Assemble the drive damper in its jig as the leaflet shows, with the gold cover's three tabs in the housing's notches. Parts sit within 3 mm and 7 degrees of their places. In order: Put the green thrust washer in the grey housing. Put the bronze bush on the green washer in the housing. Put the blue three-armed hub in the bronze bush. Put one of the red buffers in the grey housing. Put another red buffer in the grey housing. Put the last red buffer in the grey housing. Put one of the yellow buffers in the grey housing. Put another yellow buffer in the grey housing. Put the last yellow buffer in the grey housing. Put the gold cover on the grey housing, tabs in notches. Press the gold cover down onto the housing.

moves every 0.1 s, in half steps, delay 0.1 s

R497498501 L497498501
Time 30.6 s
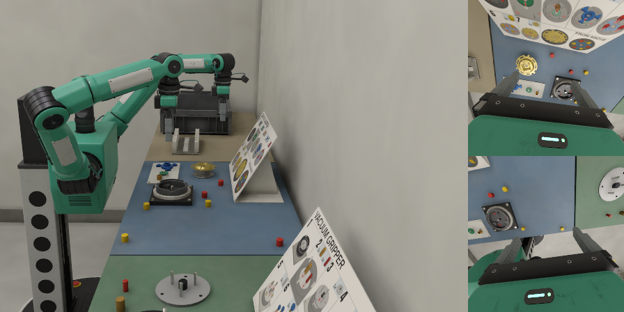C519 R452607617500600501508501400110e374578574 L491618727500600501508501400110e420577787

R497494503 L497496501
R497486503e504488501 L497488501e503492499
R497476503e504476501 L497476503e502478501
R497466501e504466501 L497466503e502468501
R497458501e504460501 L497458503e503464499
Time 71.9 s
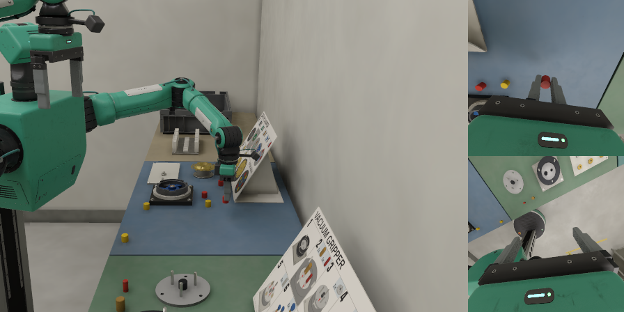C519 R416554488500600501479501402110e329526469 L495666637501600500490500401021e446590718

L417500573499514502500
L418502571502514501500e429508570
L418500571502514501500e424508567
L418500571501514503500e419512563
L419500569499512502500
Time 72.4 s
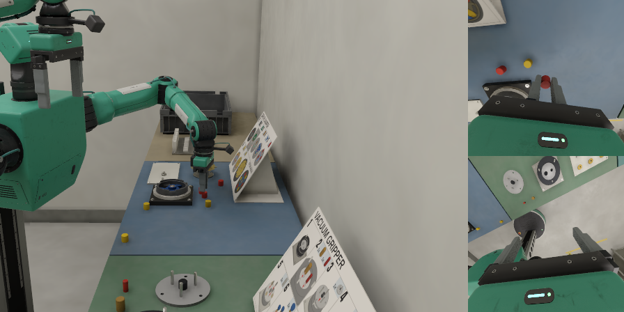C519 R416554488500600501479501402110e329525469 L473667656501600500477500403021e425593738

L418500571500514500500
L419500569502514501500
L419500569502514501500
L419500569499514502500
L421500568499514502500
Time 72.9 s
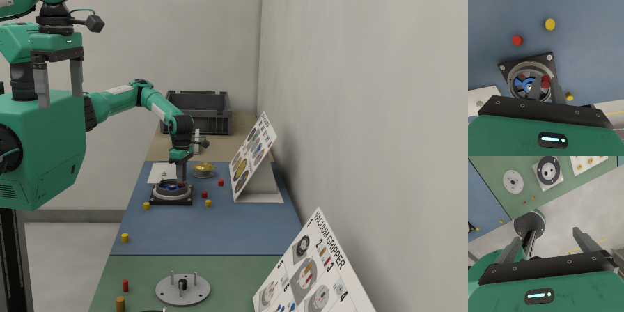C519 R416554488500600501479501402110e329525469 L454667674501600500465500406021e401600750

L430502560502512501500e385536519
L443508548502512501500
L467516527
L488522509
L498514499
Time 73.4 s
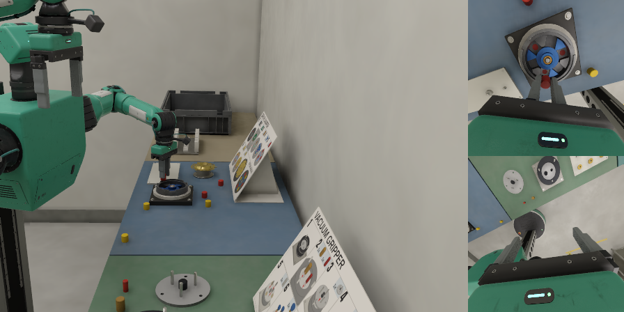C519 R415554488500600501479501402110e329525469 L438669688500600499456500410021e374608755

hold
L498498499
hold
hold
hold
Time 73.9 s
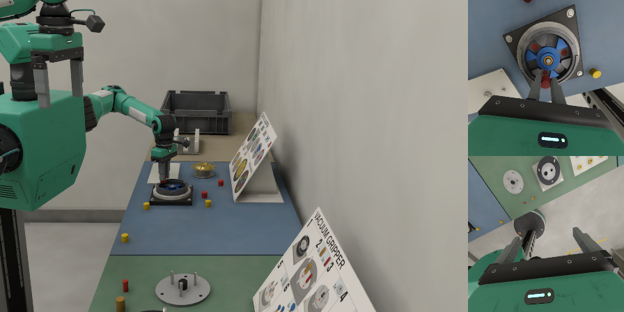C519 R416554488500600501479501402110e329525469 L438671688500600500456500410021e374607755

L501498498
L501498496
hold
hold
hold
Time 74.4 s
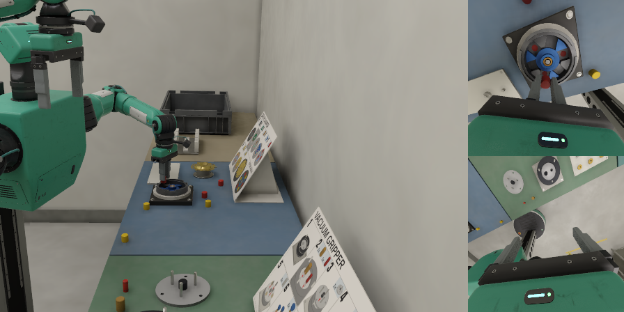C519 R416554488500600501479501402110e329525469 L438671688500600500456500410021e375607755

L497500501
L499504502
L501510503
L499516502
L498524499
L498526499
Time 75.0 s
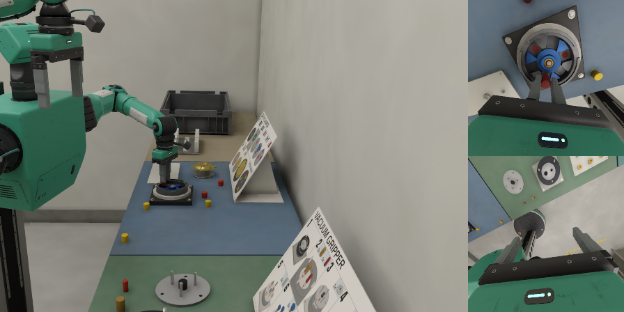C519 R416554488500600501479501402110e329525469 L439674688500600500456500410021e375607755

L498522499
L498514499
L498506499
hold
hold
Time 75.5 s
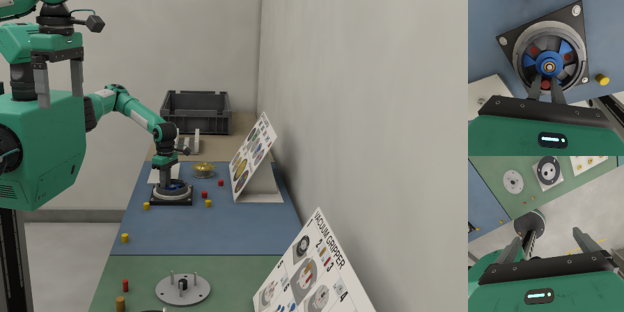C519 R416554488500600501479501402110e329525469 L439679688500600500456500410021e376606755

hold
L498498499500502500510
L498498499500502500504
hold
hold
L498494499
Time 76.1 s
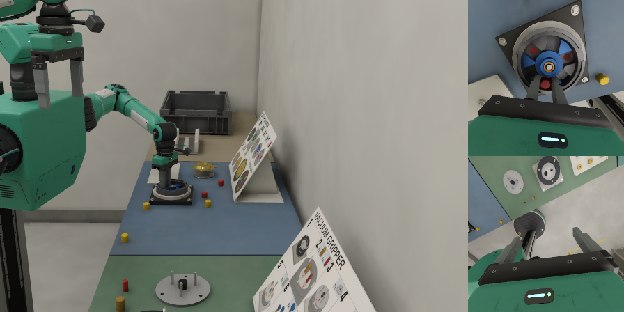C519 R416554488500600501479501402110e329525469 L439679688500600500455500411025e376606755

L498476499
L503454499
L525444494
L551448488
L564468486
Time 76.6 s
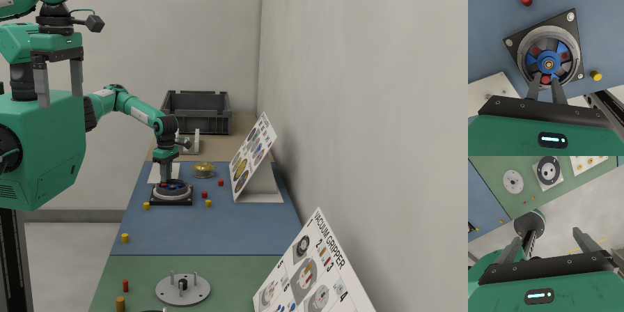C519 R415554488500600501479501402110e329525469 L443669687500600500455500411025e381605755

L564488486
L537498492
L510498497
hold
hold
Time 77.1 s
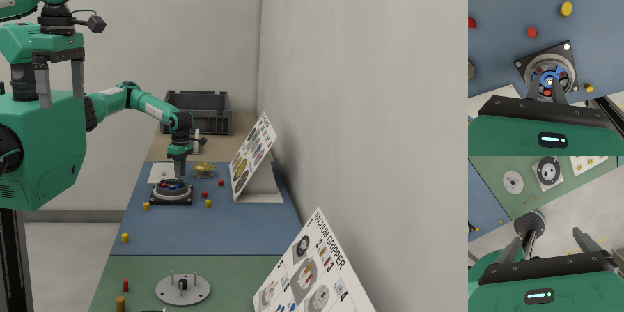C519 R416554488500600501479501402110e329526469 L454667685499600500455500411025e390603753

hold
hold
B499498504
B495494518
B491488536
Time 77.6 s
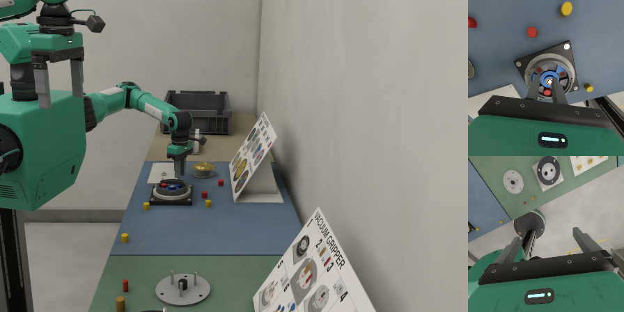C519 R417554489500600501480501402110e331526468 L452667686500600500456500410025e386603754

L494496498 B487483550
B485480558
B485481558
B487483552
B490487540
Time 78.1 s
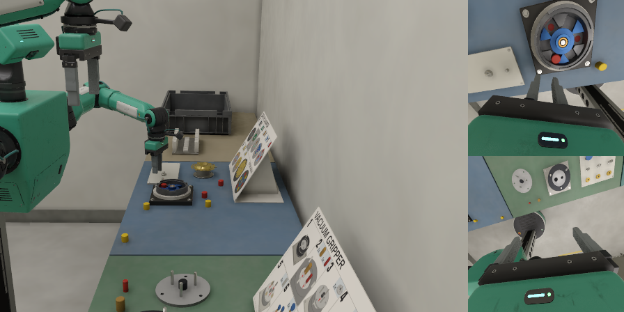C519 R426554496500600501497501400110e344526462 L427666697500600500472500404025e353603752

B495493522
hold
hold
hold
hold
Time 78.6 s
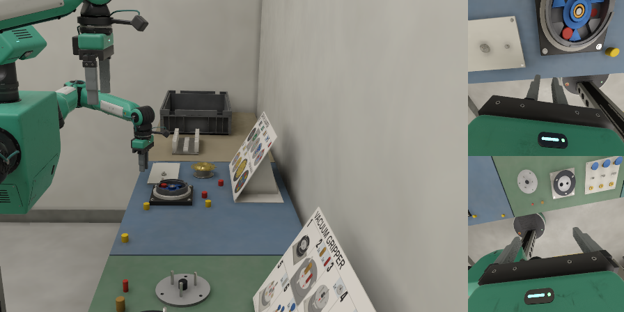C519 R431554501500600501505501400110e352525460 L416667700500600500480500402025e338603750

hold
hold
hold
hold
hold
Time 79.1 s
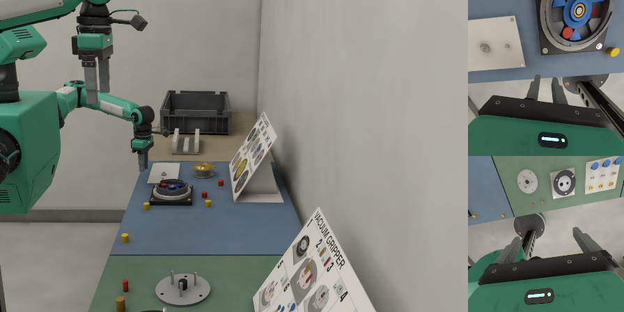C519 R431554501500600501505501400110e352526460 L416667700500600500480500402025e337603750

L502498501500500500520
L523498506500494500500
L551498512500488500500
L576498518500486500500
L591498523500486500500
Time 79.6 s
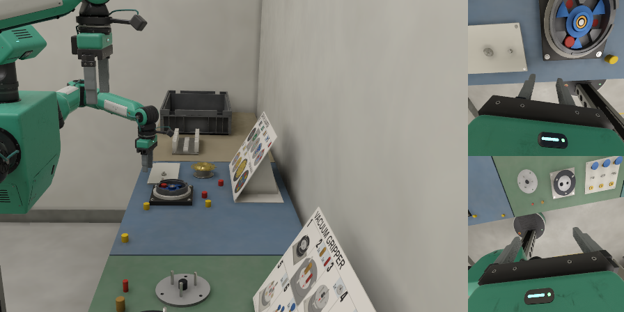C519 R431554501500600501505501400110e352525460 L424667702500600500485500401045e347601750

L593498524501486498500
L593496524501486498500
L593496524501486498500e582484484
L595498525501486498500e586480479
L598498524501486498500
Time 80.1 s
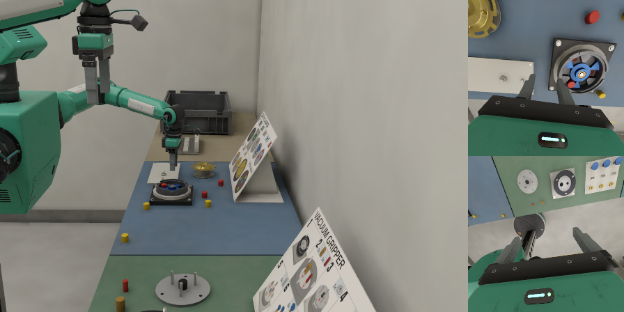C519 R431554501500600501505501400110e352525459 L450667709500600499498499400045e368596747

L597496525501486498500
L595496525501486498500
L593498524503488499500
L593504524503488499500e582494459
L591512523501486498500
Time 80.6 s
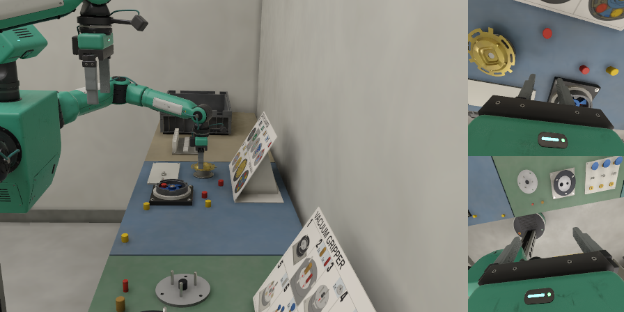C519 R431554501500600501505501400110e351525459 L474667715499600500510500400045e385595740

L572524519501486498500
L549536513501486498500
L523536508
L505526504
L498512499
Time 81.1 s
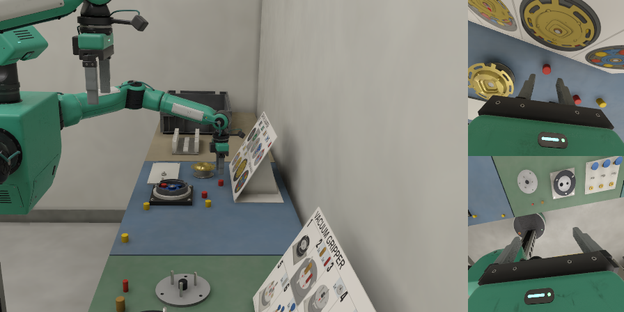C519 R431554501500600501505501400110e351526460 L491675720500600500521500402045e400599731

hold
hold
hold
hold
hold
L496498501
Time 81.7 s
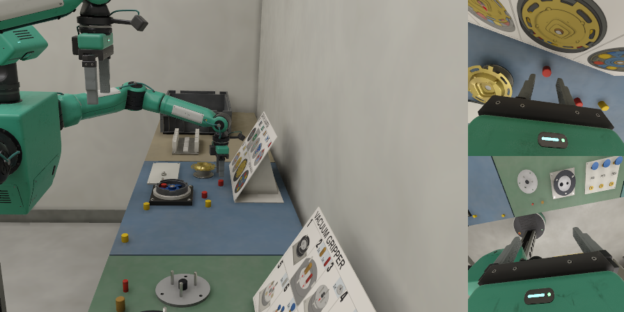C519 R431554501500600501505501400110e351526460 L491676719500600500521500402045e401599731

hold
hold
L498496499
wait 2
L499514497
L499530496
L499536497
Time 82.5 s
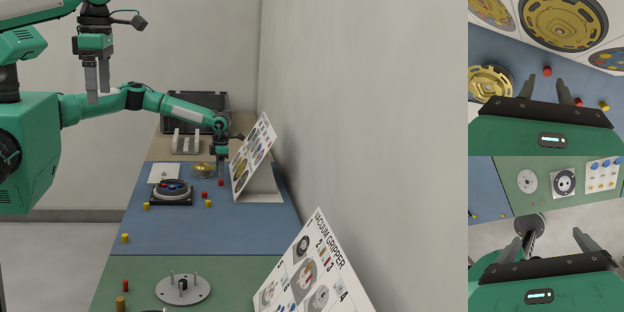C519 R431554501500600501505501400110e351526460 L491677719500600500521500402045e400599732

L500530500
L498518499
L498508499
hold
hold
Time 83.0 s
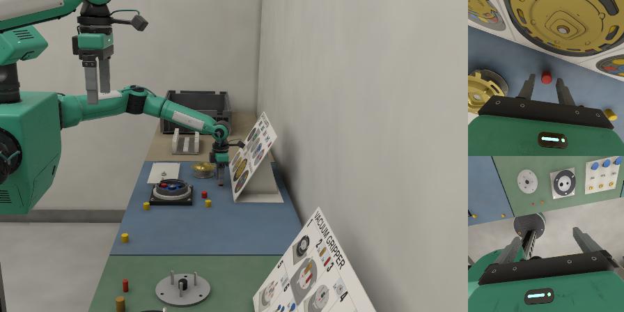C519 R431554501500600501505501400110e351526460 L491685719500600500521500402045e402602731

L498498499500500500460
L498498499500500500460
L496498499500500500462
hold
L498492499
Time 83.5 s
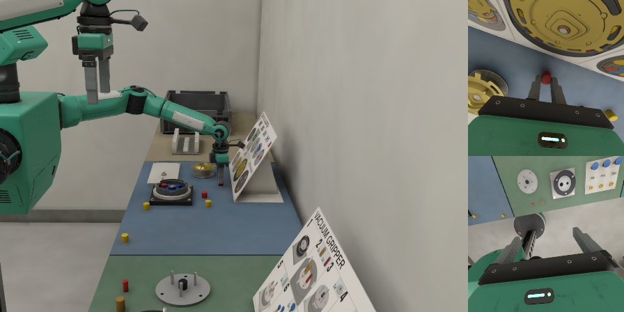C519 R431554501500600501505501400110e351526460 L491685719500600500521500402021e402603731

L498468499
L495438496500498500500
L480420485500492500500
L462418470501484503500e471460517
L440440454501482503500
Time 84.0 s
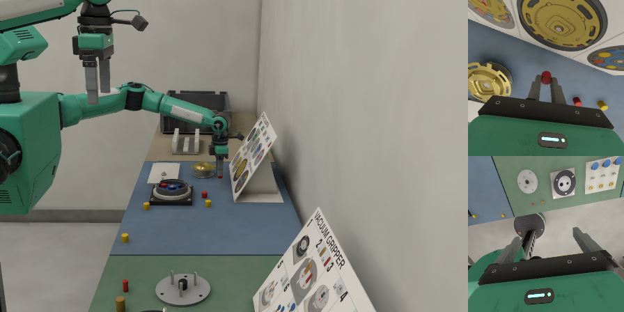C519 R431554501500600501505501400110e351526459 L489672717500600500525500403021e397596734

L424466439500480500500
L415488434500480500500
L414496432499480502500
L416500432499480502500
L416498432497480501500e465498515
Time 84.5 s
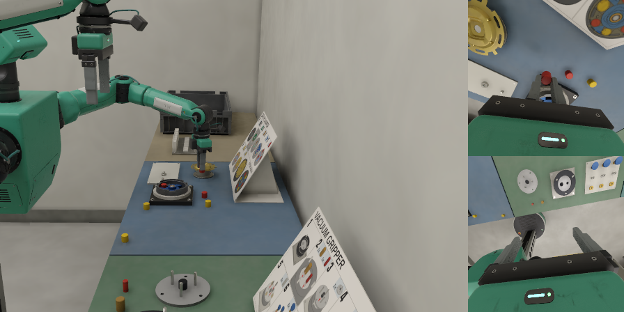C519 R431554501500600501505501400110e351525459 L470665703500600501541501409021e386594740

L426498440497482501500e473498512
L437500450499482502500e483498507
L464510470
L487520489500496500500
L498518499
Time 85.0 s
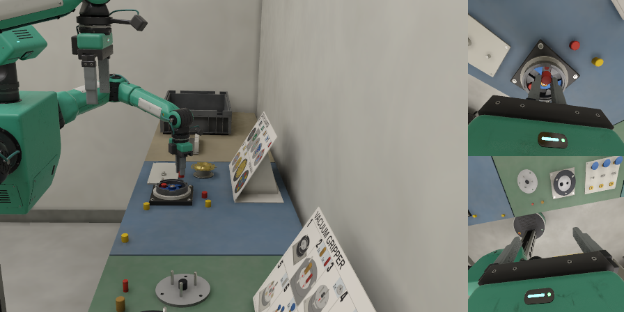C519 R431554500500600501505501400110e352526460 L453667689500600500554500416021e379594743

hold
L498498499
hold
L498498499
L500508500
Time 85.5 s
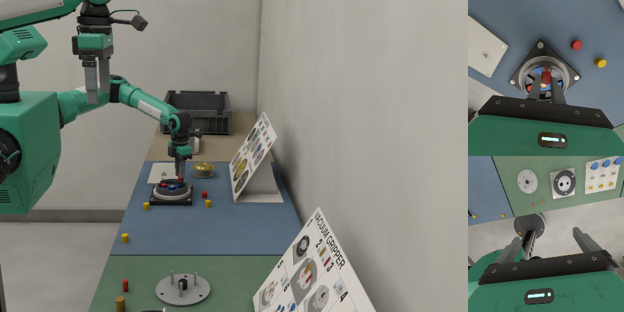C519 R431554501500600501505501400110e352526460 L453669689500600500555500416021e379594743

L500520500
L498524499
L498522499
L498522499
L499526497
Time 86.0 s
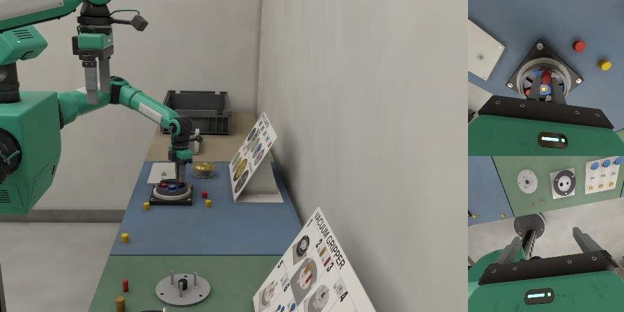C519 R431554501500600501505501400110e352526460 L453674689500600500555500416021e380596743

L499522497
L498514499
L498506499
hold
L498498499
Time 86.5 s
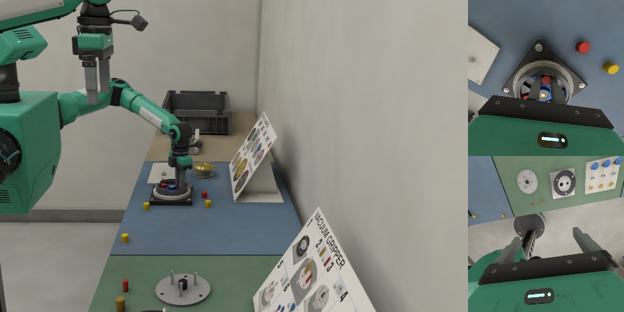C519 R431554501500600501505501400110e351526460 L453679689500600500555500416021e381597742

hold
L498498499500500500510
L498498499500500500504
hold
hold
L498494499
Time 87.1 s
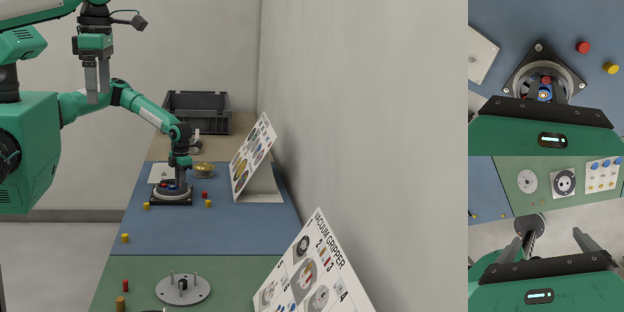C519 R431554501500600501505501400110e351526460 L453679689500600500555500416025e381597742

L498476499
L504458499500498500500
L533460497500488500500
L565472495500478500520
L587486494500474500500e569486465
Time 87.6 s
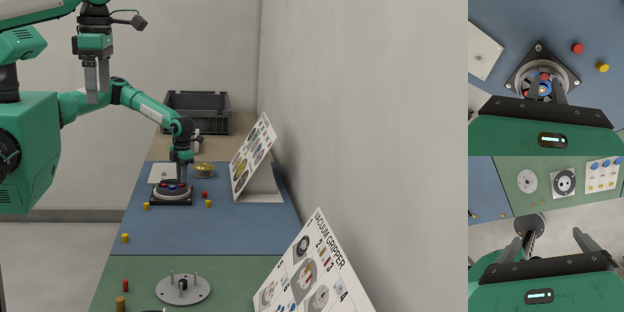C519 R430554501500600501505501400110e351526460 L458672689500600500560500420025e386595740

L587498494500472500500
L574510494500472500500
L554520496501474498500
L530524500501484498500
L508522501
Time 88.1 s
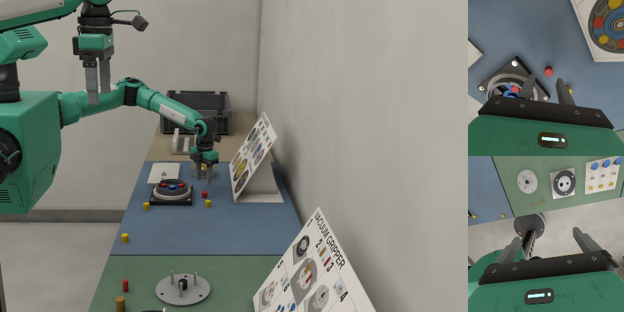C519 R431554500500600501505501400110e351526459 L477673687499600500576501435045e398595733

L497514501
hold
hold
hold
L498514499
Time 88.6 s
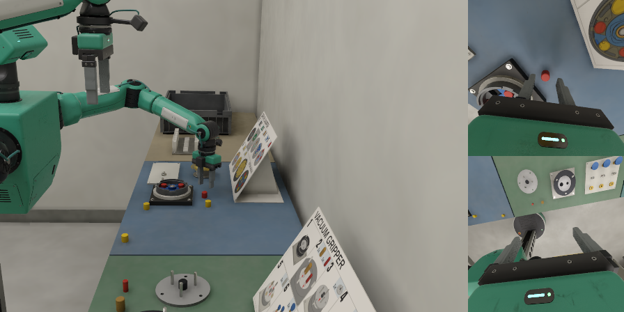C519 R431554500500600501505501400110e351526459 L478677687500600500578500437045e400597732

L496530499
L496532499501500498500
L498526499
L498518499
L498510499
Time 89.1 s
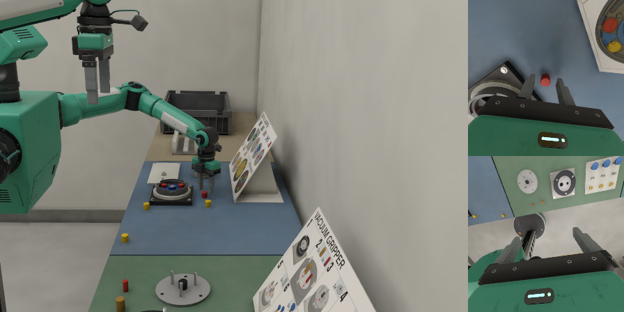C519 R431554500500600501505501400110e351526459 L478684687500600500578500437045e401600731

hold
L498500499
L498498499500500500460
L498498499500500500460
L498498499500500500470
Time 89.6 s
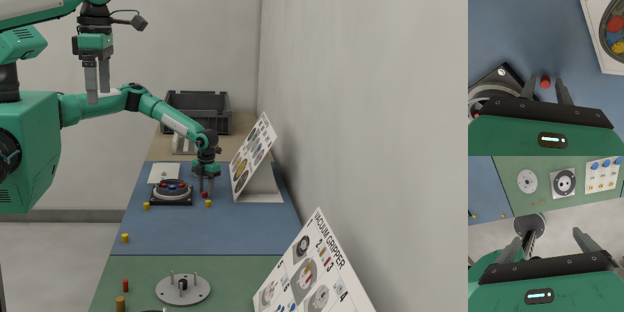C519 R431554500500600501505501400110e351526459 L478685687500600500578500437030e401600731

hold
L498492499
L498466499e497484501
L496440499498496499500e495472502
L489432496500486500500
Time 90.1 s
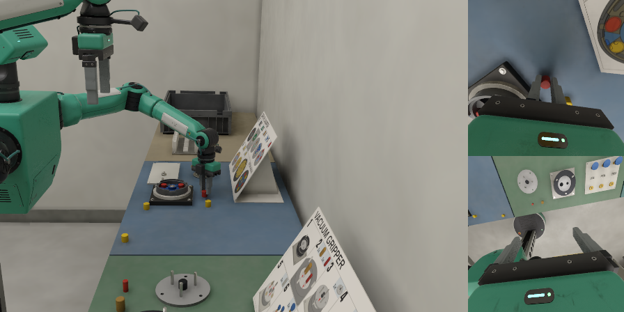C519 R431554501500600501505501400110e351525459 L478682687500600500578500437021e400599732

L479440495500474500500
L466450488500468500500
L453464483500468500500
L444478478500468500500
L440488477499468502500
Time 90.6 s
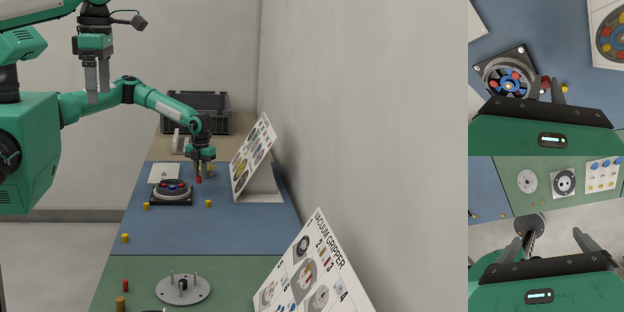C519 R431554500500600501505501400110e351526460 L470667684501600500591499459021e392593736

L438494476499468502500
L440498477500468500500
L440498479500468500500
L440500479499468502500e477494511
L448502480499468502500e485496507
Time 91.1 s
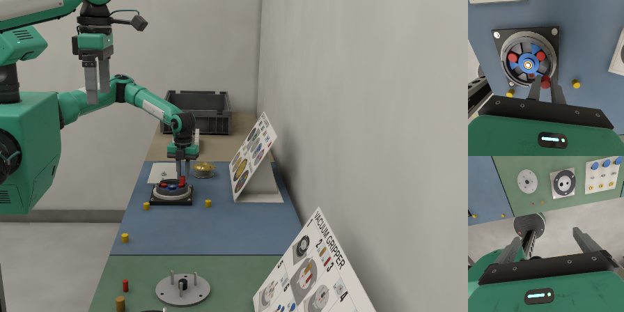C519 R431554500500600501505501400110e352526460 L454667678501600500599499489021e385593740

L459506484500470500500
L475516491500482500500
L491522497
L498516499
hold
